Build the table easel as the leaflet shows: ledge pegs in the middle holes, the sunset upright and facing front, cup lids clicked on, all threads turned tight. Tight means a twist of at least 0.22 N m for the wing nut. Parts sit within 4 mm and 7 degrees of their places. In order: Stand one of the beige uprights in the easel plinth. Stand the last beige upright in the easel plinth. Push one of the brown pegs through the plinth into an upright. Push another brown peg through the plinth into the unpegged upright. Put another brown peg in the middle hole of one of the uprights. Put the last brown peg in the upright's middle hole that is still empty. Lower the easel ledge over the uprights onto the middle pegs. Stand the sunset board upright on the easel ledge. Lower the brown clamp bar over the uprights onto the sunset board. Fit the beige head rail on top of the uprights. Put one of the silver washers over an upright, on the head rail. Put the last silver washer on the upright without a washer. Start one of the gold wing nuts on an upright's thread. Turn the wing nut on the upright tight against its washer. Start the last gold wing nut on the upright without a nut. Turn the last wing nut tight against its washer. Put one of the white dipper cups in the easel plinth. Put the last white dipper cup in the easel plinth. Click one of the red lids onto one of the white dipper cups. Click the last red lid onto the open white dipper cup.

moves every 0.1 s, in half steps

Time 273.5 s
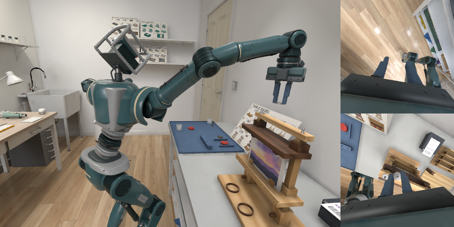C515 R599526394500600499565499424019e526491396 L423584577500600499573499432046e348537571

B471472451
B475476457
B481481466
B489488479
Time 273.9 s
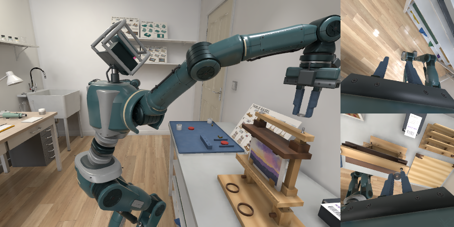C515 R588526356500600499554500416019e517491368 L438584561500600499563500423046e364537565

hold
hold
hold
hold
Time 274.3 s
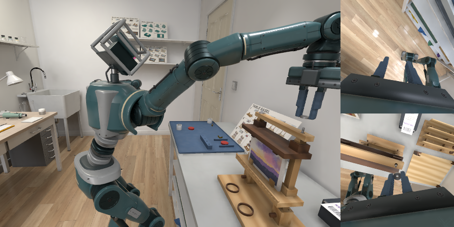C515 R587526354500600499553499415019e516491366 L440584560500600499562499422046e365537565

hold
hold
hold
hold
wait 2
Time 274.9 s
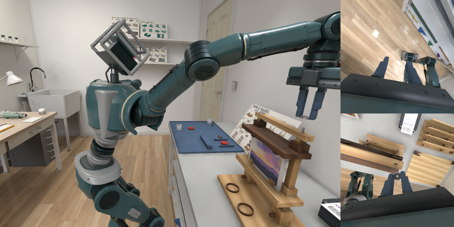C515 R587526353500600499553499415019e516491365 L440584560500600499562499422046e365537565

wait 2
R502502501
R503504502
R506510505
R508516506
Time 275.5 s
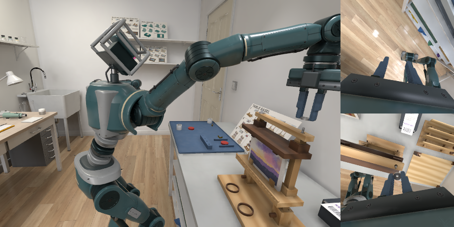C515 R588527354500600499553499415019e516491366 L440584560500600499562499422046e365537565

R509520507
R511524509502498501500
R509524507
R505522504
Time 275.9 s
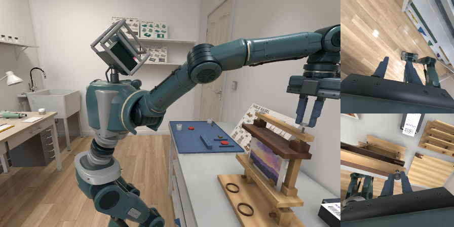C515 R590532356499600499554500416019e518493365 L440584560500600499562500422046e365537565

R502516501
R500512500
R500508500
R500504500
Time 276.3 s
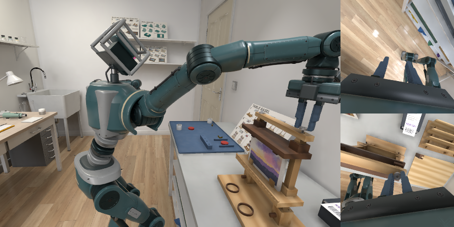C515 R590535356499600500554500416019e517493364 L440584560500600499562500422046e365537565

hold
hold
hold
hold
R500500503
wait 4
R500502500
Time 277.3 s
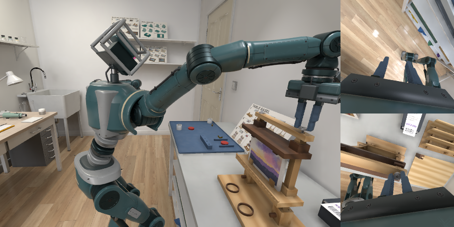C515 R590535356499600500554500416019e517493364 L440584560500600499562500422046e365537565

R503508500
R503512500
R501512498
R501510498
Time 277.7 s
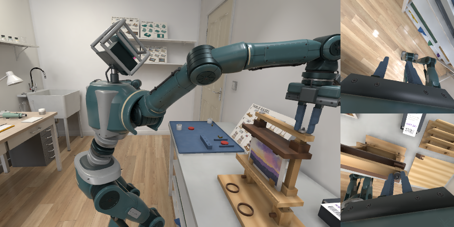C515 R591537356499600499554500416019e517494364 L440584560500600499562500422046e365537565

R500508500
hold
R500504500499500502500
hold
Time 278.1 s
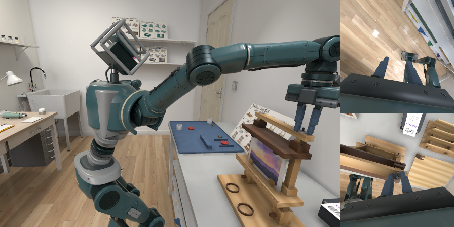C515 R591537356499600499554500416019e517494363 L440584560500600499562499422046e365537565

hold
hold
R500502500500500500517
R499500502
R499496502
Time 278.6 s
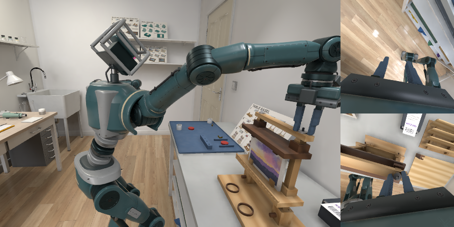C515 R591537356499600499554500416028e517494363 L440584560500600499562500422046e365538565

R500490500
R500478500
R500468500
R502464501
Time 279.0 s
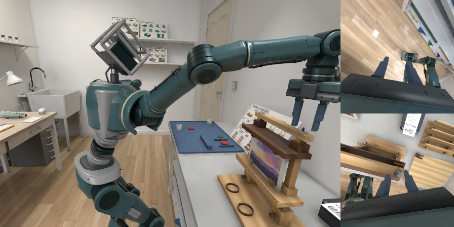C515 R591533356499600499554500416036e518493365 L440584560500600499562500422046e365537565

R500466500
R500474500
R500486500
R500494500
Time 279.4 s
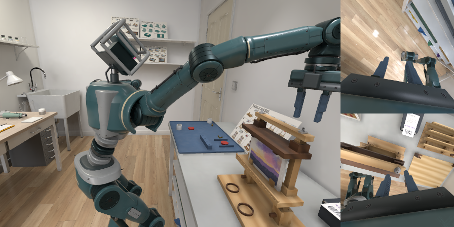C515 R591527356499600499554500416036e520492368 L440584560500600499562499422046e365537565

hold
hold
hold
B502502504
B508509517
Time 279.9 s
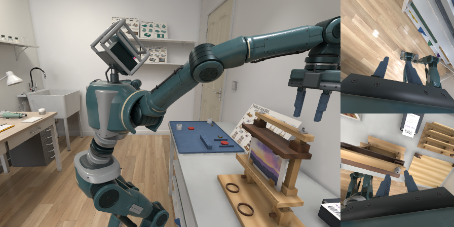C515 R591527357499600499554500416036e520492369 L440584560500600499563500422046e365537565

B515517533
B521525548
B524529556
B525530557
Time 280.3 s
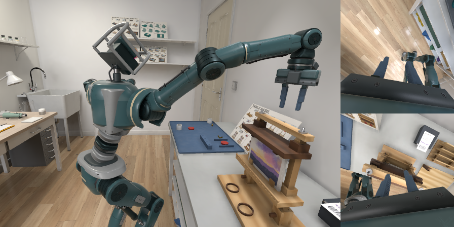C515 R601527392499600499564500424036e529492394 L424584574500600499572500431046e349537568

B522527552
B518522542
B511513526
B505505512
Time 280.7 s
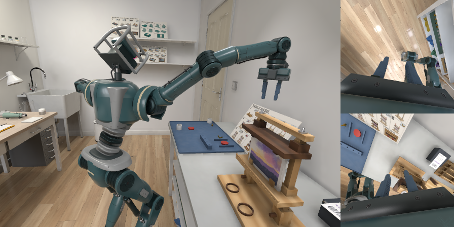C515 R606527427499600498574499432036e534492420 L407584585500600499580499441046e334538570

B507504514
B515510529
B524518547
B530523558
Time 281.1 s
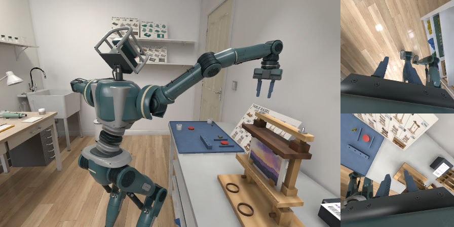C515 R609527449499600499579500439036e538492436 L398584590500600499585500447046e326537569

B532524561
B529521556
B523516544
B514510527
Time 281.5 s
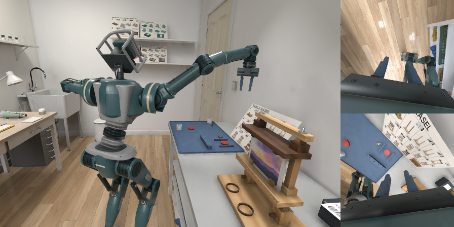C515 R609527492500600498587500452036e541492471 L380584599500600499592499461046e310538567

hold
hold
hold
hold
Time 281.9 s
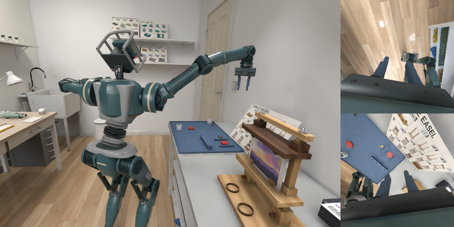C515 R609527499500600499589500454036e541492474 L376584600500600499593499464046e309537566

hold
hold
hold
R501504506500498500492
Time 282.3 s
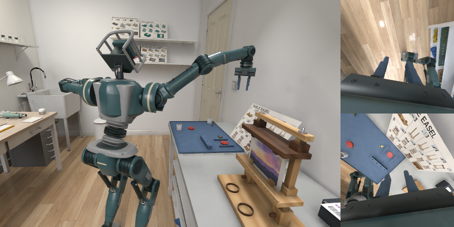C515 R609527499500600499589500454036e541492474 L376584600500600499593500464046e309537566

R499510512500494500500
R495526522500486500500
R493544528500478500500
R489562530500470500500
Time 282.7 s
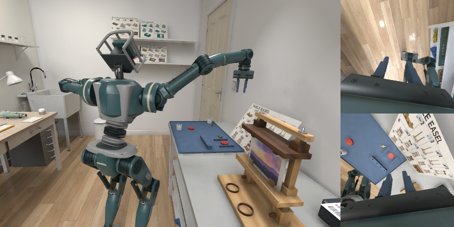C515 R608533504500600498593500463028e542493473 L376584600500600499593499464046e309537566

R488572529500464500500
R486576530500462500500
R486576530500464500500
R486576530502464501500
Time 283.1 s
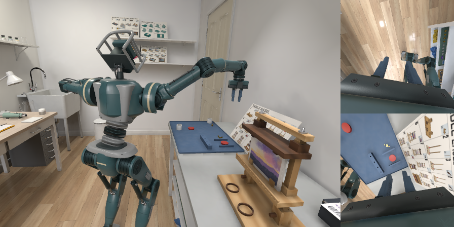C515 R605549510500600498599500490028e543496469 L376584600500600499593499464046e309537566

R488576529502462501500
R488576529500462500500
R486576530500464500500
R486576530501464498500
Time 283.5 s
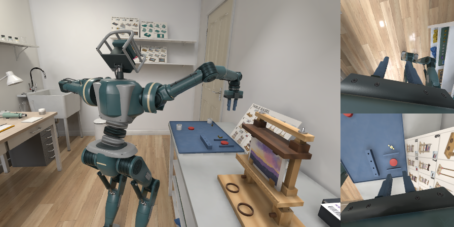C515 R602566517500600498598501518028e547502468 L376584600500600499593499464046e309537566

R488578529501464498500
R488576529502462501500
R486576530502462501500
R488576529500464500500
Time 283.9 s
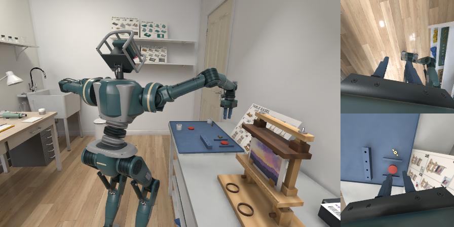C515 R599583523500600499589501545028e551509469 L376584600500600499593500464046e309537566

R488576529500464500500
R486578530500464500500
R488576529501464498500
R489568527501466498500
